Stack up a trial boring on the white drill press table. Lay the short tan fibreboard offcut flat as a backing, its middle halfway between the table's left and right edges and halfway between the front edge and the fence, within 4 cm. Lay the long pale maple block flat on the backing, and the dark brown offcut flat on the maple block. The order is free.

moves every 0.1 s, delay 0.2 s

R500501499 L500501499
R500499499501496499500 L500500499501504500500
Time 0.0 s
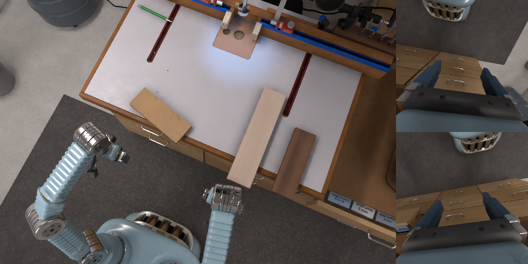C576 R511781261500600500409500541094e495760193 L419781303500600500409500541094e375762249

R501497498503490498500 L501497498504510499500
R502495497505483497500 L501495498506516498500
R504495497506479496500 L502494498507519498500
R504494497507476495500 L502494498508522499500
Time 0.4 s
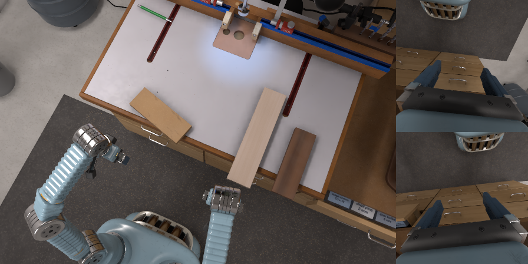C576 R512780261502600503405501532094e495760192 L419780303501600503413499549094e374762249

R505492497508474494500 L503492498510525499500
R505491496508472492500 L503491498511527500500
R505490497508470490500 L503491499512529501500
R505490496507468489500 L503490499514530503500
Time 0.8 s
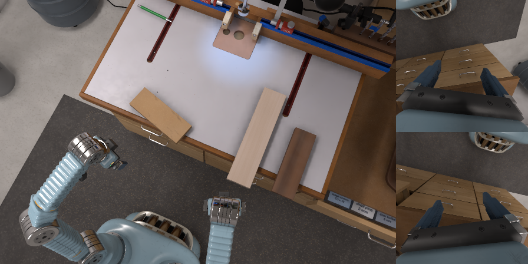C576 R514777260507599514400507497094e497760185 L420776302506599514434493575094e370761245

R506489496507466487500 L503489500515532505500
R507488496507465484500 L505488500516533507500
R507487496507465482500 L505487501517533508500
R506487496506464480500 L505487501518534510500
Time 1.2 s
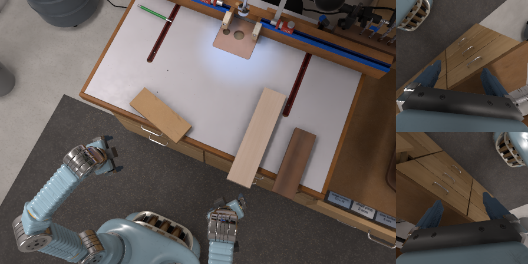C576 R516773259512595527412523459094e500761177 L422773302510595528468476592094e366761240

R506487495505465479500 L505487502518533512500
R506486495504465477500 L505487503519532514500
R507486495504466475500 L505486503520532515500
R506486496504467474500 L506487503520531517500
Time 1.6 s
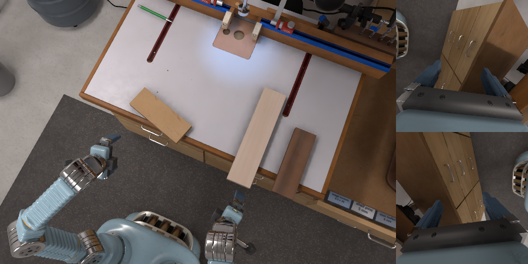C576 R519766257521587545459550423094e504763167 L424766304516587547524450583094e362761236

R507487496503469473500e513509484 L506487503520529519500
R507487495502471472500 L506487504519527520500
R506486495502473471500 L505487504519525521500
R505487495501475471500 L505487504519523521500
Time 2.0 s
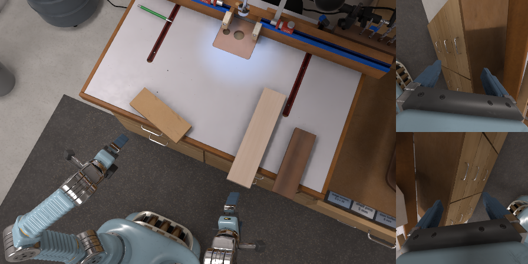C576 R522760256527575560518557420094e508766159 L427760305520575563567443547094e359761233

R505488496501477472500 L505488504519521521500
R505488496500480473500 L505489505518519521500
R505488496500482474500 L505489505516517521500
R504490496500484475500 L504490505515514519500
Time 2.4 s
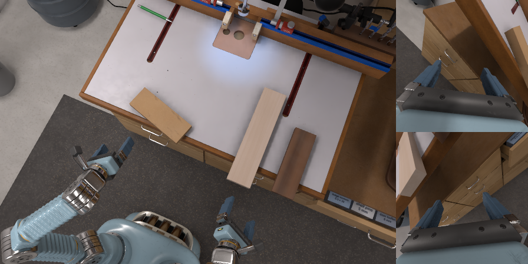C576 R525754254532562571565540435094e513770153 L429755307521562575591460507094e357761231

R504491496500486477500 L504491504514512518500
R502492496500489480500e509507497 L503492503512510516500
R502493497499491483500 L503494503510508514500
R501496498500494488500 L502496502507505509500
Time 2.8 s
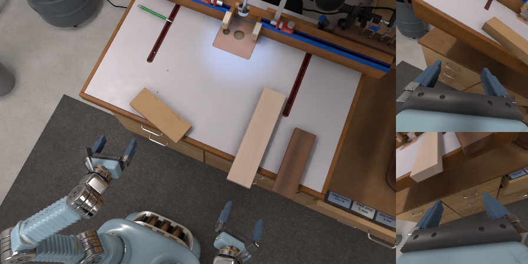C576 R526750253535553577585516450094e516774149 L431751309521553582598484485094e357761231

R500499499
hold
hold
L499501499500500500500
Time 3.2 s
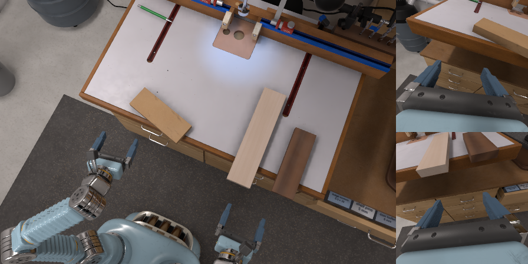C576 R527748252537546580591500458094e519776148 L433748310521547586597500476094e357761231

hold
hold
R498501499
hold
R499501499
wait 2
R499498499 L499499500
R499493499e499491502 L499493500e500492501
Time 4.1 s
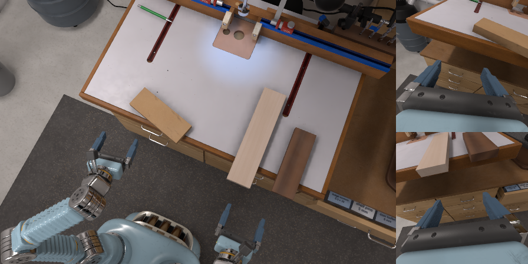C576 R527749252537547580591500458094e519776148 L433749310521547586597500476094e357761231

R499485499e500482501 L499485499e500483500
R499478499e499476502 L499478499e500477500
R499474499e497474504 L499474499e503477502
R499474500e497475504 L499474499e503478503
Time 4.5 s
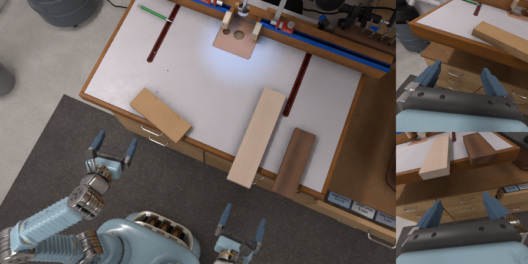C576 R527745252537547580591500458094e519773148 L432745310521547586597500476094e357758231

R499477500e498476503 L499478499e502478501
R499480499e499478502 L499481500e501479500
R499481499e500479501 L499482500e501479501
R499481499e500478501 L500481499e501479501
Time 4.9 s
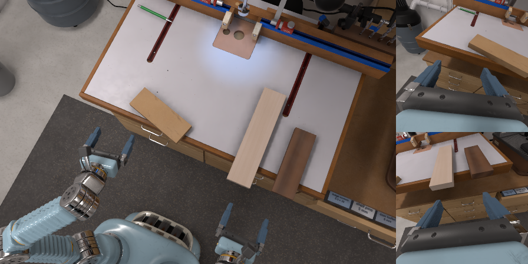C576 R527734252537547580591500458094e518763149 L432734310521547586597500476094e357749231

R499480500e499477501 L500480499e501478501
R499479499e499477502 L499479499e501478501
R499482499e500478501 L499482499e500479500
R500488499e501482498 L499488500e498481498
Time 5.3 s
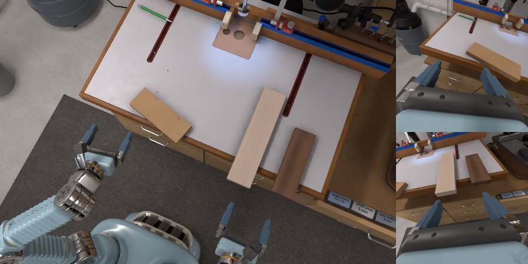C576 R527727252537547580591500458094e518754149 L432727310521547586597500476094e357740231

hold
L499500499
hold
hold
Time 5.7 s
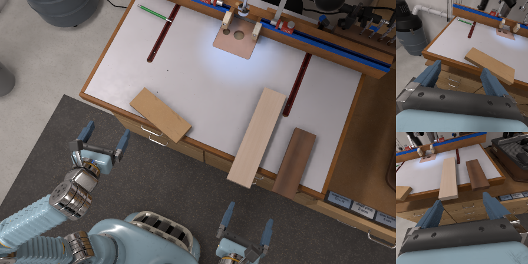C576 R527720252537547580591500458094e519748148 L433720310521547586597500476094e356733231

hold
L496503508
L492506518
L489510529
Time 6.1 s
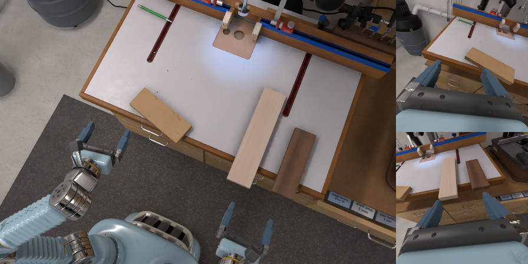C576 R527720252537547580591500458094e519748148 L433720310521547586597500476094e356733231

L488511534500501500500
L491510531
L495507521
L497504510
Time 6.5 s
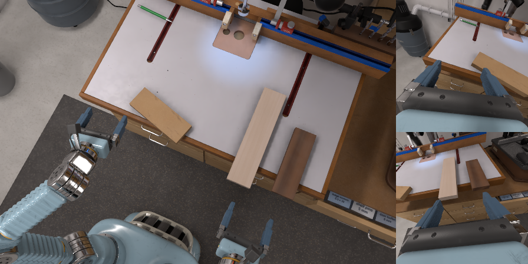C576 R527720252537547580591500458094e519748148 L429724323522547585597500475094e357733232

hold
hold
hold
hold
hold
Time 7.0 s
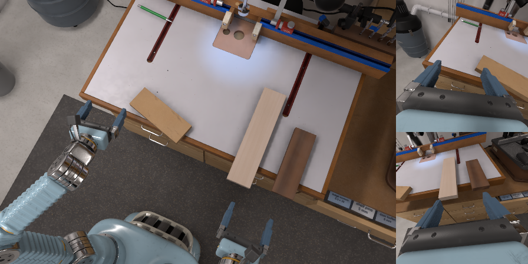C576 R527720252537547580591500458094e519748148 L428726327522547586597500475094e357733233

hold
L499501498
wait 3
L500509504
L502516508
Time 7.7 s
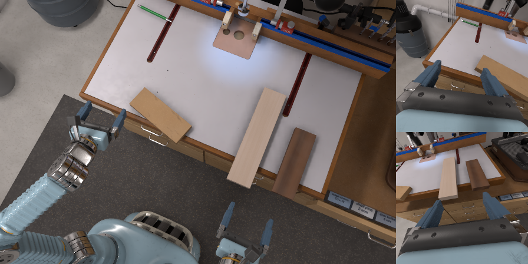C576 R527720252537547580591500458094e519748148 L428726327522547586597500475094e357733233

L505520512500499500500
L508518515
L512513520
L515505523
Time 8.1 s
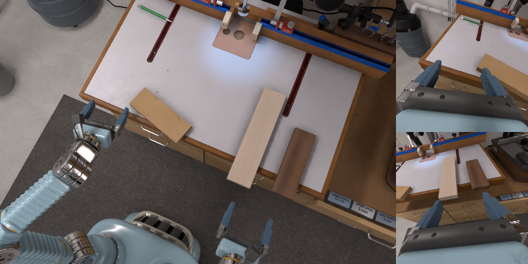C576 R527720252537547580591500458094e519748148 L429731330522547586597500475094e358733233

L516502524
R499501500 L519502525500500500500
L521502523
L523502522
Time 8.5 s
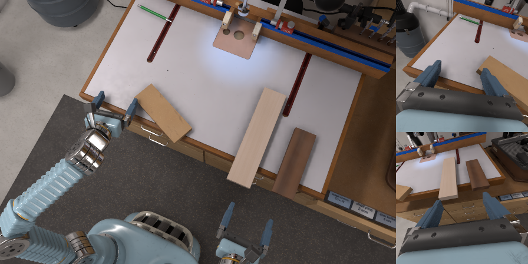C576 R527720252537547580591500458094e519748148 L434733338521547586597500476094e365733240

L524502519
L525501516
L527501513
L528501511
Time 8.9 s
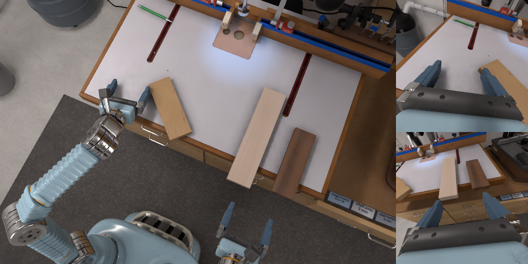C576 R527720252537547580591500458094e519748148 L445734348522547585597500476094e375734248

L529501509
L528501506
L523500503
L516499502
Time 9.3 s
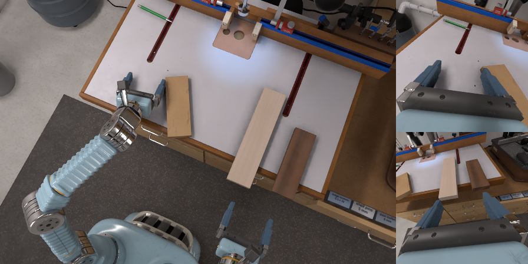C576 R527720252537547580591500458094e519748148 L456734353521547585597500476094e386736255

L506491500
L498483497
L499478483
L505480467
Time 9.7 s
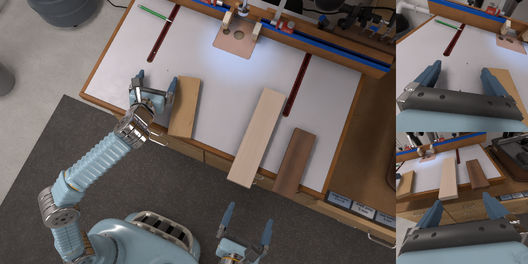C576 R527720252537547580591500458094e519748148 L464733354521547585597500476094e394739258

L513487455502499499500
L517495450503498499500
L520500449503498499500
L519502449503498500500
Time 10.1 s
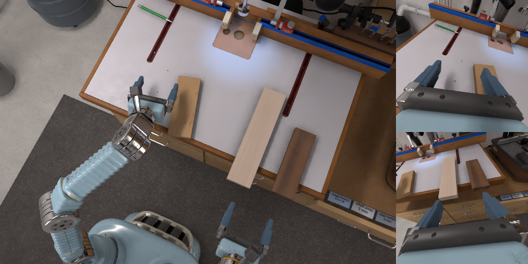C576 R527720252537547580591500458094e519748148 L465725345521547586597500476094e395736253

L518503453502498500500
L516503456502499499500
L512503467
L507502477501499500500
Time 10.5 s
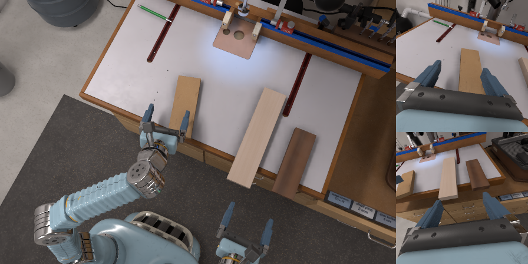C576 R527720252537547580591500458094e519748148 L474725322519542589598500479094e394733245

L503502489
hold
hold
hold
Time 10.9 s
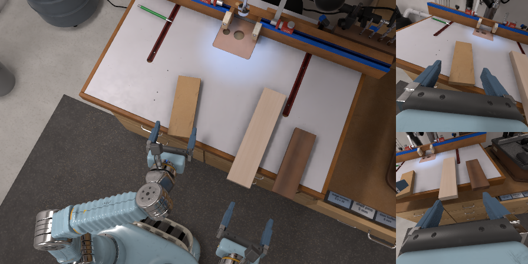C576 R527720252537547580591500458094e519748148 L478725311518540590598500480094e395732242

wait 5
L500504505
L502508511500499500500
L504511515500498500500
L505512515500497500500
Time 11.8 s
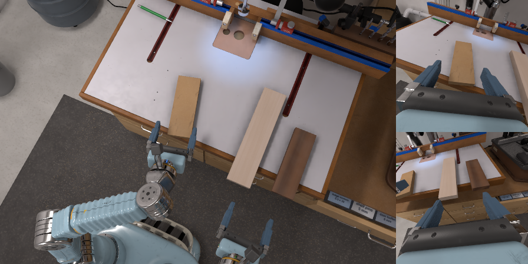C576 R527720252537547580591500458094e519748148 L478726312518541589598500480094e395733242

L504512513
L502511509
L500509506
L499506503
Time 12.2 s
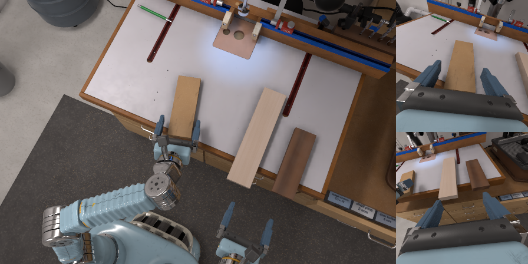C576 R527720252537547580591500458094e519748148 L481730318515541590599500483094e399734245

L499503501
hold
L499501499500500499460
L499501499500500499460
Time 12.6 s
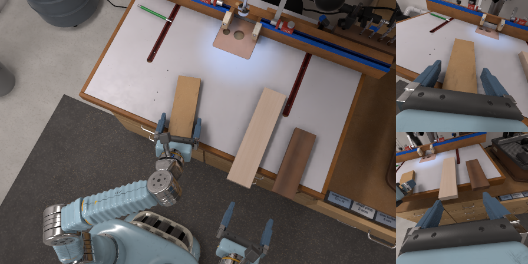C576 R527720252537547580591500458094e519748148 L481733320515541590599500483094e399734245

L498500499500500500460
hold
hold
hold
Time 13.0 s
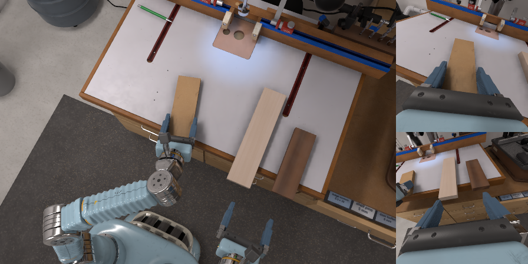C576 R527720252537547580591500458094e519748148 L481733320516541590599500483069e399734245

hold
L499497500
L499492500
L499488499
L498488498
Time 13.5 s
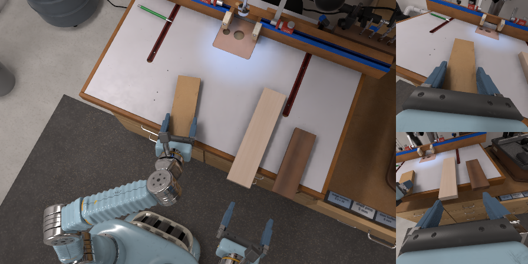C576 R527720252537547580591500458094e519748148 L481732321515541590599500483069e399734245

L498492499
hold
hold
hold
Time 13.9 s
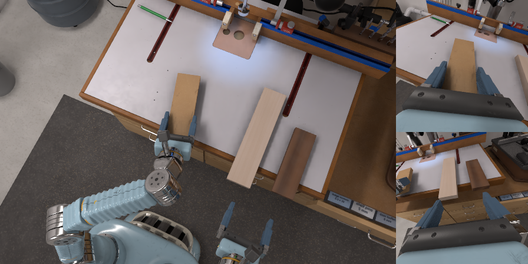C576 R527720252537547580591500458094e519748148 L481728320515541590599500483069e401735245

L506500504501502500500
L514500509501504500500
L525500517501508500500
L533500522501512499500
L536501525501514499500
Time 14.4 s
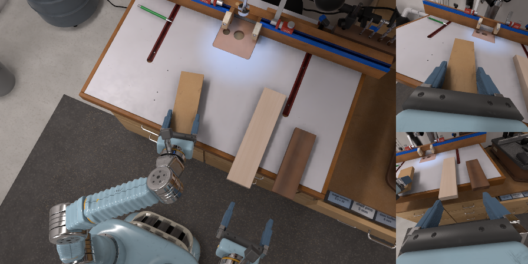C576 R527720252537547580591500458094e519748148 L483728322517541590598500481069e404736246

L534503523501513500500
L527506520501509500500
L520508517501505499500
L512508512
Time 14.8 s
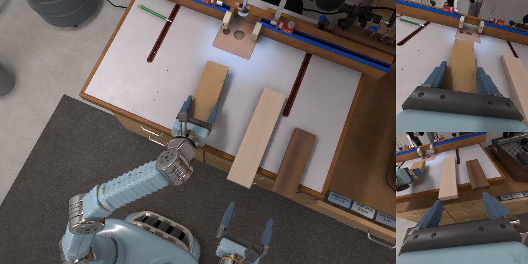C576 R527720252537547580591500458094e519748148 L499728332533541585593500463069e414742253

L506508507
L502506502
L500504500
hold
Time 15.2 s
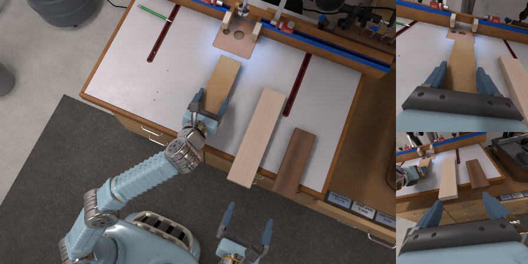C576 R527720252537547580591500458094e519748148 L506732337537541583591500459069e421748257

L498501499500501500525
hold
hold
hold
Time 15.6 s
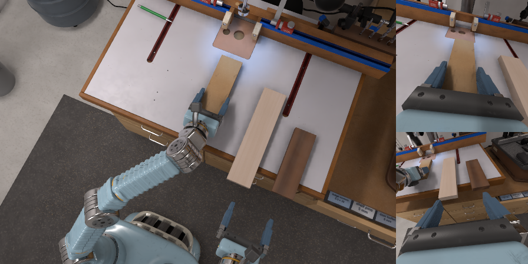C576 R527720252537547580591500458094e519748148 L506733338538541583591500459071e421748257

hold
hold
L496495494
R499500501 L492489487
R499501508 L483483477
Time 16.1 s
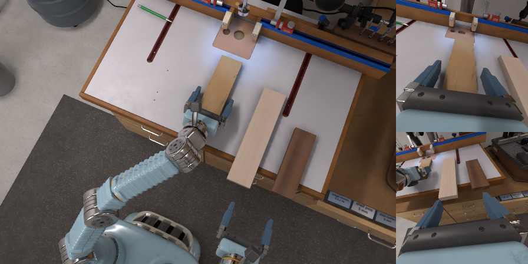C576 R527720252537547580591500458094e519748148 L506733337538541583591500458094e421747257

R499503519 L474482471
R499505534 L461485472
R500506546499499500500 L453492477
R500506553 L447498482
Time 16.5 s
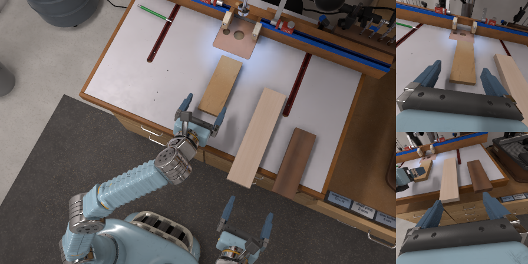C576 R527721256537547580591500458094e518746150 L500726330538540583591500458094e413741253

R500506553 L447499483
R501507550 L448499483
R502507545 L449500483
R502505534 L452500485
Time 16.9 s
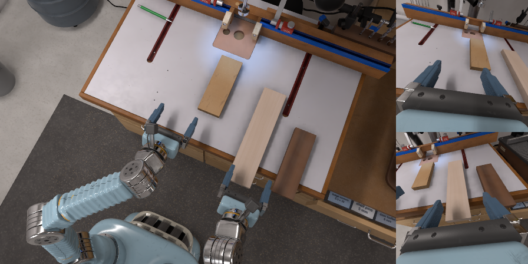C576 R528724279536548580591500459094e510738162 L477724321538540583591500458094e389733246

R502503523 L456500487
R501501511 L467500490
R500501503 L478501493
L489501496
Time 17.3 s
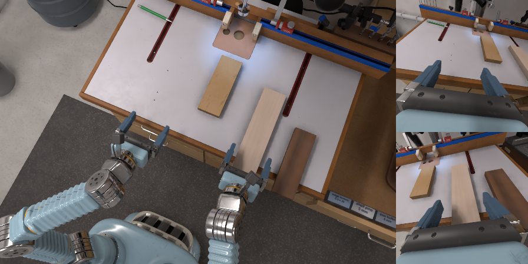C576 R530725293536548580591500459094e502733173 L458723315538540583591500458094e369731238

hold
L499501499
hold
R500501500
R501504504
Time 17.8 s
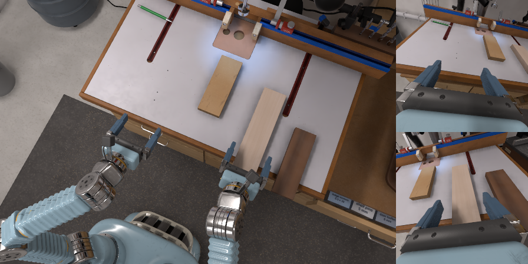C576 R530725293536548580591500459094e502733174 L454723314538541583591500458094e364732236

R504508509500500499500
R505511512
R506512513
R505512511501500500500
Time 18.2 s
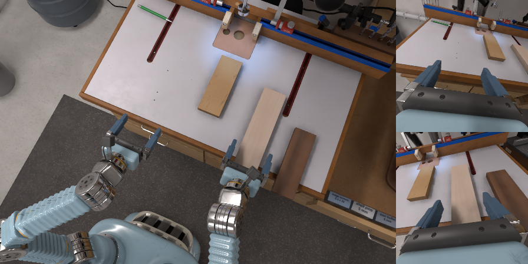C576 R531727296536547580591499459094e501733175 L454723314538541583591500458094e364732236

R503510507
R502508504
R501506503
hold
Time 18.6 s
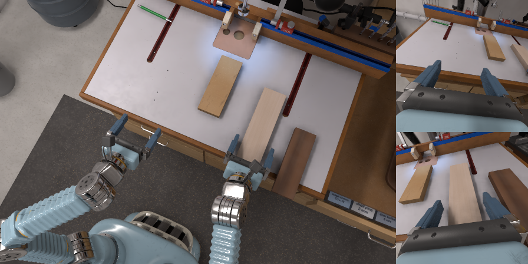C576 R533732300536547581591500459094e500732178 L454723314538541583591500458094e364732236

hold
hold
R499501499500499500460
R499501499500499500460
